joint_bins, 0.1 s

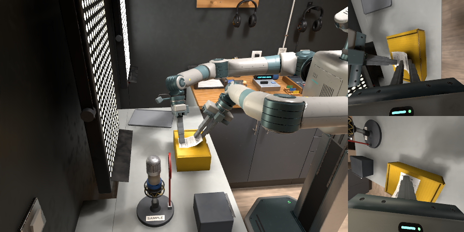R joints 82 17 -79 65 -80 79 41, 724 2 96, -8 43 -90, 6 -90 -44, 0. L joints 99 16 -105 110 -119 78 9, 646 -3 113, 53 -2 -85, -85 1 -53, 16. Torso joints 746. Base. Camera 853 892 754, -9 -86 -51, -100 10 1

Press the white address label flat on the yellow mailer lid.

128 128 128 128 128 128 128 1 130 129 129 131 130 130 130 32 128 128 128 128
